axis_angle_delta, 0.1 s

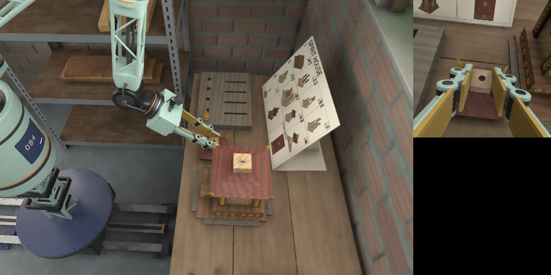R 776 48 69, 75 -2 -66, -3 -100 0, 33. Camera 812 -578 941, -5 59 -81, 100 6 -2

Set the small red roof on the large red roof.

position: 0.0 0.0 0.4; gripper: 0.0
